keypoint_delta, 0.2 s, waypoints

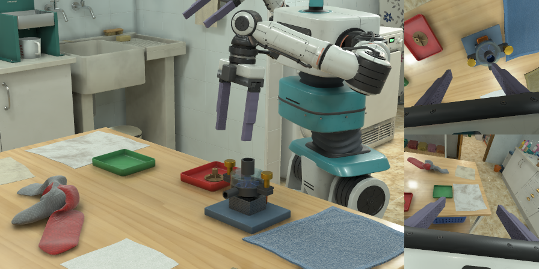R -18 274 2242, -75 54 -38, -50 -10 86, 128. L 73 461 1567, -12 99 -7, 53 0 -85, 99. Base. Camera 668, 0 29 96, 100 1 0

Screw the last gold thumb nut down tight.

R500500500 L530469517501504503446485468 B500500500
